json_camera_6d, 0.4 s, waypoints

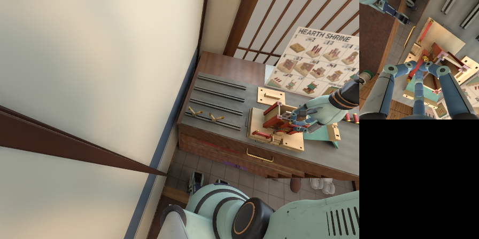R 455 21 503, -2 48 88, 30 -84 46, 3, tips 0 -14 147, 6 4 145, -7 4 144. Base. Camera 641, 0 -42 -91
{"arm": {"position": [0.455, 0.021, 0.503], "rotation": [-0.955, -0.269, 0.126, 0.296, -0.836, 0.461], "gripper": 0.003, "thumb": [0.000, -0.014, 0.147], "index": [0.006, 0.004, 0.145], "middle": [-0.007, 0.004, 0.144]}, "base": [0.000, 0.000, 0.000]}

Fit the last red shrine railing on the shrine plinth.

{"arm": {"position": [0.520, 0.078, 0.543], "rotation": [-0.955, -0.269, 0.127, 0.297, -0.832, 0.470], "gripper": 0.000, "thumb": [0.000, 0.005, 0.136], "index": [-0.001, -0.011, 0.137], "middle": [-0.001, -0.008, 0.138]}, "base": [0.000, 0.000, 0.000]}
